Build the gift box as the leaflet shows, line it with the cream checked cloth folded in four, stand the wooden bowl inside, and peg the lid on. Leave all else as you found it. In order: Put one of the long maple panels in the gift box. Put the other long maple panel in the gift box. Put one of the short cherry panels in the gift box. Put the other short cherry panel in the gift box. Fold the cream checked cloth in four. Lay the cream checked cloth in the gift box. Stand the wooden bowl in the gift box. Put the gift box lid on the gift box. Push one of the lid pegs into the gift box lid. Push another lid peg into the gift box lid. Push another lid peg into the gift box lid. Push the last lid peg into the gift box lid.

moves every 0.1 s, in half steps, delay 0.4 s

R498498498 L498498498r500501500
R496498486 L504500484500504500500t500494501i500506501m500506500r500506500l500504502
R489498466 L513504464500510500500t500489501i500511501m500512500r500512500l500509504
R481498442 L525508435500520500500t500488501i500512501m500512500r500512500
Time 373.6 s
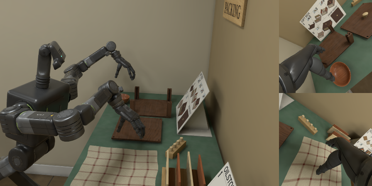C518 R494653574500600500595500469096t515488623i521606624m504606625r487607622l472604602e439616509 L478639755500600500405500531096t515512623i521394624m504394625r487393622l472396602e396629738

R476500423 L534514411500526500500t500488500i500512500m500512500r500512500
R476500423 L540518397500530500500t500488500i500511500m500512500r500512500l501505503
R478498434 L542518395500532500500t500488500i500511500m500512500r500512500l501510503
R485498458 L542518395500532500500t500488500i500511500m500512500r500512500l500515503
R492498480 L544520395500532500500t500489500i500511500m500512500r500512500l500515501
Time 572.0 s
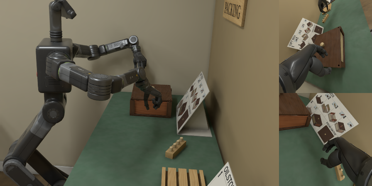C518 R525647633498600505590500543025t515528624i524567625m506567625r490540565l479539559e462593554 L501634778502600501456500590046t515484624i524423625m506422625r490460566l479460559e420606794

R585540434498504498500
R581540434496504498500
R575540440496504498500
R553544459
R527546477 L496498500
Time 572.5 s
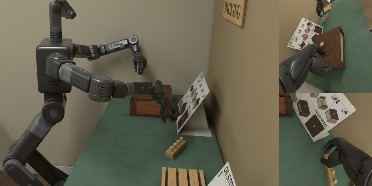C518 R546658616499600502592500540027t515526624i524568625m506568625r490540566l478539560e464596557 L501634778502600501456500590046t515484624i524423625m506422625r490460566l479460559e420606794

R508530492
hold
R498498498
R498498498500500498500
hold
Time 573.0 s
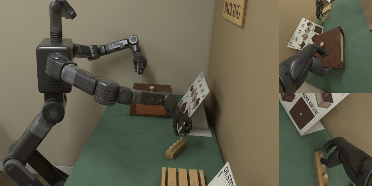C518 R558669607499600500592501538027t515526624i524568625m506568625r490540566l478539560e468601563 L501634778502600501456500590046t515484624i524423625m506422625r490460566l479460559e419606794

hold
hold
hold
R496496502 L498498500
hold
hold
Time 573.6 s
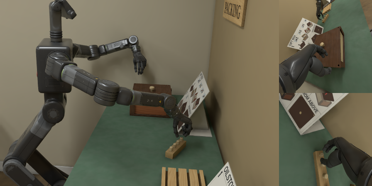C518 R558669607500600500592500538027t515526624i524568625m506568625r490540566l478539560e468602562 L501634778502600501456500590046t515484624i524423625m506422625r490460566l479460559e419606794

hold
L512500480
L529504457e528504485
L546508431500498500500e545504477
L558510415498498502500
L564512405
L566512402500498502500
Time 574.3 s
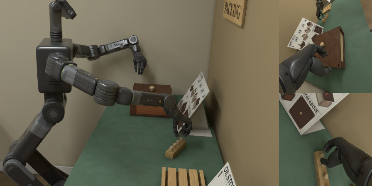C518 R558669607500600500592500538027t515526624i524568625m506568625r490540566l478539560e468601562 L502635777502600501456500590046t515484624i524423625m506422625r490460566l479460559e420607794

L564510407500496500500
L558512413
L541526437
L521536468
L506530490
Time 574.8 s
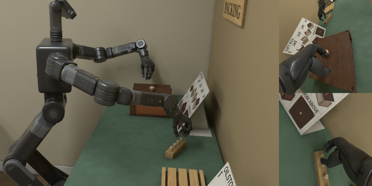C518 R558669607500600500592500538027t515526624i524568625m506568625r490540566l478539560e468601562 L518638754500600500455500589046t515484624i524423625m506422625r490460566l479460559e437609782

hold
L496500502
L496498502500500500500
hold
L498508500
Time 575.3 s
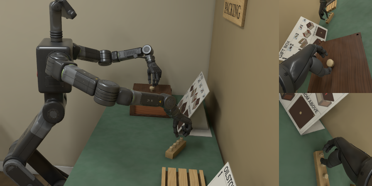C518 R558669607500600500592500538027t515526624i524568625m506568625r490540566l478539560e468601562 L525645742500600500454500589046t515484624i524423625m506422625r490460566l479460559e442612776

L498526500
L498540502
L498544502
L498534500e496510498
L496518500
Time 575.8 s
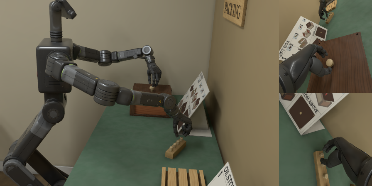C518 R558669607500600500592500538027t515526624i524568625m506568625r490540566l478539560e468601562 L525645743500600500454500589046t515484624i524423625m506422625r490460566l479460559e442612776

hold
hold
L498498500t500496500i500505500m500505500
hold
Lt500496500i500505500m500505500
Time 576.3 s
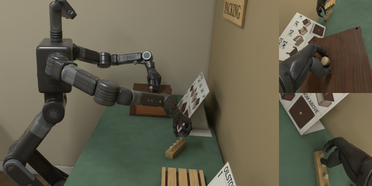C518 R558669607500600500592500538027t515526624i524568625m506568625r490540566l478539560e468601562 L525654743500600500454500589046t515484624i524423625m506422625r490460566l479460559e441615775

Lt500496500i500505500m500505500
Li500505500m500505500
Lt500496500i500505500m500505500
Li500505500m500505500
Lt500496500i500505500m500505500
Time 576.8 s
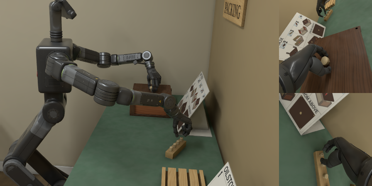C518 R558669607500600500592500538027t515526624i524568625m506568625r490540566l478539560e468601562 L525654743500600500454500589037t515480624i524428625m506428625r490460566l479460559e441615776

Lt500496500i500505500m500505500
Lt500496500i500505500m500505500
Lt500496500i499500500m500505500
Lt500496500m500505500
Lt500498500m501500500
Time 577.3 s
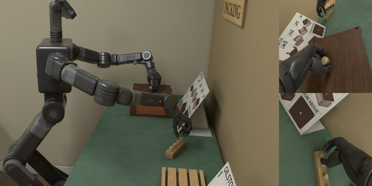C518 R558669607500600500592500538027t515526624i524568625m506568625r490540566l478539560e468601562 L525654743500600500454500589023t515475624i524437625m506437625r490460566l479460559e441615775

Lt500494499i500506499m500502499
Lt501488497i499509498m500506497r500500497l500500498
Lt501484495i499511497m499509496
Lr500500497l501500497
Lt501484495i498510497m499509496r500500497
Lt500487497i498509498m500507497r500500497l501499498
Lt500490498i498507498m500506498r500500497l500500498
Lr500500497l500500498
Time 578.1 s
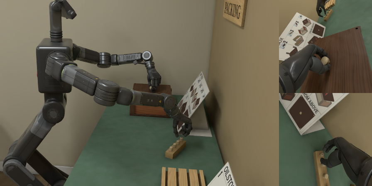C518 R558669607500600500592500538027t515526624i524568625m506568625r490540566l478539560e468601562 L525654743500600500454500589016t516471624i524439625m506441625r490460563l479460557e441615775

Ll500500498
Lr500499498l500499498
L498498502
L498498504
Lm500506497r499499499l500499499
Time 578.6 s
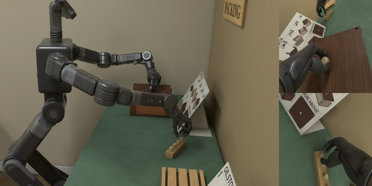C518 R558669607500600500592500538027t515526624i524568625m506568625r490540566l478539560e468601562 L525654743500600500454500589015t515471624i524439626m506441625r491460558l479460553e441615775

Lt500489497i499508498
Lt500487496i499509497m500508496l500499499
Lt500486496i499510497r500499499
L498496502t500485496m499509496
L498486500i498510497r500498499
L498476496
L502474486498504500500
L501480476498508500500
L499486478500508500500
R496498498 L498488488
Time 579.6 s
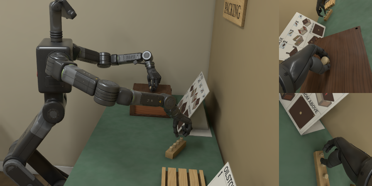C518 R558669607500600500592500538027t515526624i524568625m506568625r490540566l478539560e468601562 L525654743500600500454499589015t515470624i525440626m506442625r490457556l478458551e441615776

hold
hold
hold
L498498498498498496500
L496500496498494492500
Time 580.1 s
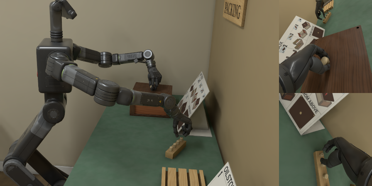C518 R558669607500600500592500538027t515526624i524568625m506568625r490540566l478539560e468601562 L526651739499600500458500591015t515471624i525441626m505441625r490457556l478458551e443614774

hold
L496494498
hold
Lt502484495
L498494500
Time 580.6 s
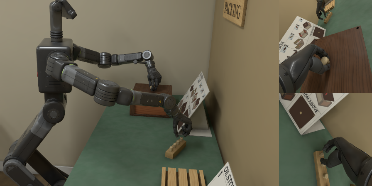C518 R558669607500600500592500538027t515526624i524568625m506568625r490540566l478539560e468601562 L525652739502600499456502590015t515471624i525441626m505441625r490457556l478458551e442615775

hold
hold
L496494500500502500500
L496496500
L498496500500502500500
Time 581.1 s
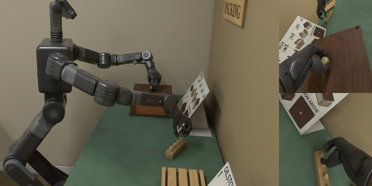C518 R558669607500600500592500538027t515526624i524568625m506568625r490540566l478539560e468601562 L526652739503600499456502590015t515470624i525441626m505441625r490457556l478458551e441616775

hold
L498498500
L496504498
L496510498
L496508500
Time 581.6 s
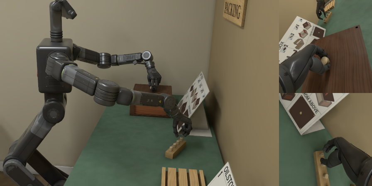C518 R558669607500600500592500538027t515526624i524568625m506568625r490540566l478539560e468601562 L525653739502600499457502590014t515470624i525441626m505441625r490457556l478458551e441616775

L498502500
hold
hold
L498494500
hold
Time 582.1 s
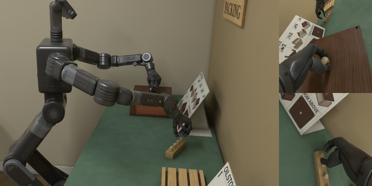C518 R557669607500600500592500538027t515526624i524568625m506568625r490540566l478539560e468601562 L525655739502600499457502590014t515470624i525441626m505441625r490457556l478458551e441617775

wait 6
L498498500t501489497i498507498m500506497
Lt500497499i499502499m500502499
Lt500501500i500499500m500499500
Lt500501500i500499500m500499500
Lt500502500i500498500m500498500
Lt500502500i500498500m500498500
Lt500506500i500492500m500491500r500501502l500501501
Lt500513500i500486500m500486500r500502504l500502503
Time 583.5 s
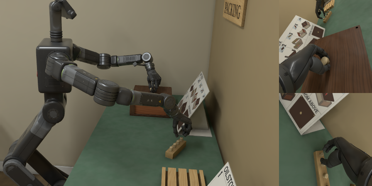C518 R557669607500600500592500538027t515526624i524568625m506568625r490540566l478539560e468601562 L525655739502600499457502590017t515472624i525439626m505440626r490457556l478458551e441617774

Lt500516500i499484500m500484500r500504505l501502506
Lt500511501i499490500m501489500r500501506l500501504
Lr500500504l500500502
Lt500501500r500499503l500500502
L496494500t500499500r500500502
L498476502r500500502
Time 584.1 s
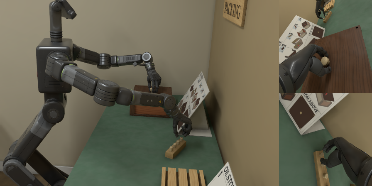C518 R557669607500600500592500538027t515526624i524568625m506568625r490540566l478539560e468601562 L525655739502600499457502590049t515487624i524423626m505424626r490460561l478460555e441617774

L498456502t500499500l501500501
L498444500t500498500
L498448500
L498464500l500501501
hold
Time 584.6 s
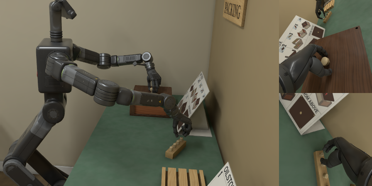C518 R558669607500600500592500538027t515526624i524568625m506568625r490540566l478539560e468601562 L525654739502600499457502590053t515488625i524421626m506420626r490459565l478460558e441616775

hold
hold
R502506502
R504514502
R502520502
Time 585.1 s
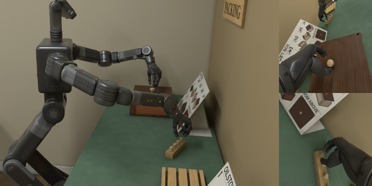C518 R557669607500600500592500538027t515526624i524568625m506568625r490540566l478539560e468601562 L525644739502600499457502590051t515486625i524421626m506420626r490459566l479461559e442613775

R500520502t500503500i500498500m500498500
R498514502t500505500i500496500m500495500
Rt500505500i500496500
R498500500t500504500i500496500m500495500
Rt500504500i500496500m500495500
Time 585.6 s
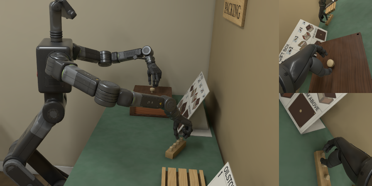C518 R558672607500600500592500538027t515526624i524568625m506568625r490540566l478539560e468603564 L525645739502600499457502590051t515486625i524421626m506420626r490459566l478461559e443613775

R498500500t500504500i500496500m500495500
R498498500t500504500i500496500m500495500
Rt500502500i500495500m500495500
Rt500502499i500499499m500499499
Rt500508497i499498499m500498498r500501499l501500498
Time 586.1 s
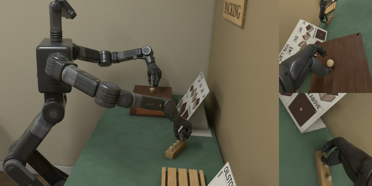C518 R558674607500600500592500538013t515533624i524562625m506560625r490540566l478539560e469604564 L525644739502600499457502590051t515486625i524421626m506420626r490459566l478461559e443613775

R498486500t501514495i499496498m500496497r500500497
R498466500t501515495i499494498m500494497l501500497
R498440504t501513496i499493498r500500497
R496418512t501512496r500500497l501500497
R495420536498500500500r500500497
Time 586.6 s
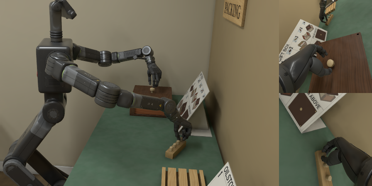C518 R558674607500600500592500538009t515535624i524560625m506558625r490540565l479539558e468604564 L525645739502600499457502590051t515486625i524421626m506420626r490459566l478461559e442613775

R492440572r500500497l500500498e523472523
R488464604r500500497l500500498e529480539
R489474614e535486551
R489476616t502512496r500501498l500501498
R487478616
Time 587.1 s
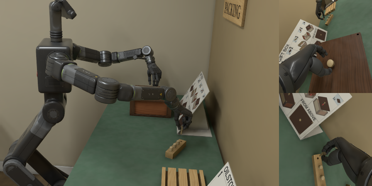C518 R558659612500600500592500538008t515536624i524560625m507558625r490540561l479539555e468599562 L525644739502600499457502590051t515486625i524421626m506420626r490459566l478461559e442613775

R487476614
R487478612r499501499l500501499
R489476612e530486577
R489478614
R489476614r500501499l500501499
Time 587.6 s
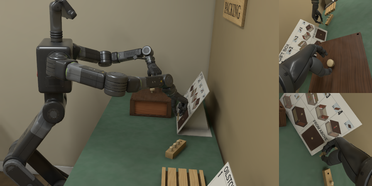C518 R556653640500600500592500538008t515536624i524560625m507558625r491541558l479540552e476595574 L525645739502600499457502590051t515486625i524421626m506420626r490459566l478461559e443613775

R489478612
R489476612
R487478612
R487478610e502488606
R488480604e494486604
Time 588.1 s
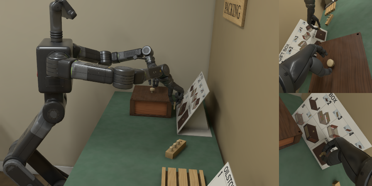C518 R554648669500600499592500538008t515536624i524560625m507558625r490542556l478541551e484593594 L525645739502600499457502590051t515486625i524421626m506420626r490459566l478461559e443613775

R490490586
R493514552
R497524522
hold
R498502498
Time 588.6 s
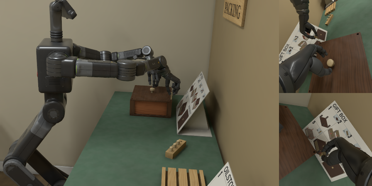C518 R552643697500600499592500538008t515536624i524560625m507558625r490542556l478542551e486591619 L525645739502600499457502590051t515486625i524421626m506420626r490459566l478461559e442613775

hold
hold
R498500494508500500500
R500504490514500500500
R500504488
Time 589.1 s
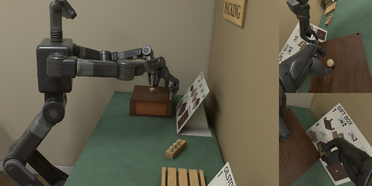C518 R552647702500600499592500538008t515536624i524560625m507558625r490542556l478542551e485593627 L525645739502600499457502590051t515486625i524421626m506420626r490459566l478461559e442613775

hold
hold
hold
Rt502511496i498492497r500501500
R498500498500500498500
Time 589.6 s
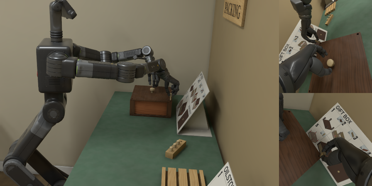C518 R552648701500600506592498538008t515536624i524560625m507558625r490542556l478542551e485594623 L525645739502600499457502590051t515486625i524421626m506420626r490459566l478461559e442613775

R498506498
R498508498
R498508498
R498508498
R496510498
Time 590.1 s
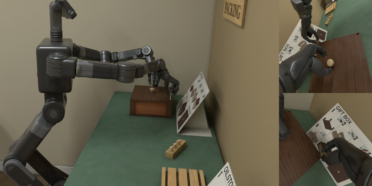C518 R552648701501600505592497538008t516536624i524559625m507557625r490543556l478542551e485595623 L525645739502600499457502590051t515486625i524421626m506420626r490459566l478461559e442613775

R494506496
R492500496
R492496494
R492496494
R496496496
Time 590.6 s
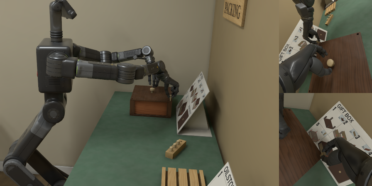C518 R552651701501600505592497538008t516535624i524559625m507557625r490543556l478542551e485596623 L525645739502600499457502590051t515486625i524421626m506420626r490459566l478461559e442613775

R502498500
R502502500
R500506500
R498508498
R498508498
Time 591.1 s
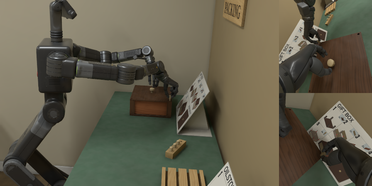C518 R551651701501600505592497538008t516535624i524559625m507557625r490543556l478542551e485596622 L525645739502600499457502590051t515486625i524421626m506420626r490459566l478461559e442613775

R498510498
R498508498
R498508498
R498508498
hold
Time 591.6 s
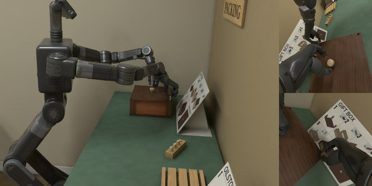C518 R552653701501600505592497538008t516535624i524559625m507557624r490543556l478542551e485597623 L525645739502600499457502590051t515486625i524421626m506420626r490459566l478461559e442613775

hold
R498498498
hold
hold
Rt501506499i499496499m500498499
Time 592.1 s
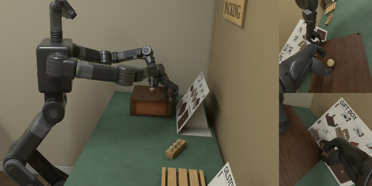C518 R552655701501600505592497538008t516535624i524559625m507557624r490543556l478542551e484599623 L525645739502600499457502590051t515486625i524421626m506420626r490459566l478461559e442613775

Rt500499500i500499500m500499500
Ri500501500m500501500
Rt500499500i500502500m500502500
Rt500499500i500503500m500503500
Rt500498500i500503500m500503500
Rt500496500i500503500m500504500
Rm500505500r500499502l500499502
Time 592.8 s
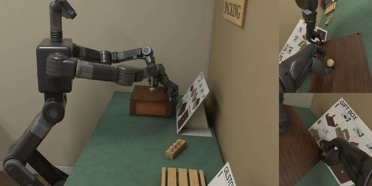C518 R552655701501600505592497538011t515533624i524561625m507558625r490543556l478542551e484599623 L525645739502600499457502590051t515486625i524421626m506420626r490459566l478461559e442613775

Rt500497500r500497504l500499503
Ri500501500r500498506l501497504
R498484496r500499503l501499505
R498462496r500500502e504476498
R497454474t500497500i500503500m500503500r500500502l500500503
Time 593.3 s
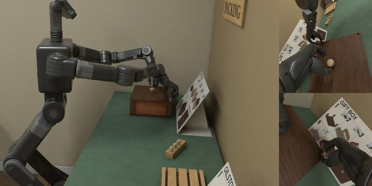C518 R552655701501600505592497538020t515529624i524565625m507564625r490541558l478541552e484599623 L525645739502600499457502590051t515486625i524421626m506420626r490459566l478461559e442613775

R499464436498500500500
R502480400i500502500r500500502l500500502
R503490384r500500502
R501496380r500500502e496492398
R501498382498500500500r500500502
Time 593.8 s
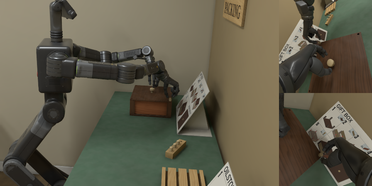C518 R552649696501600505592497538026t515527624i524567625m507567625r490540563l478539558e486594617 L525645739502600499457502590051t515486625i524421626m506420626r490459566l478461559e442613775

R501496386
R501500384498500502500
R501504382498500502500
R501508384
R501514386498500500500e470500431
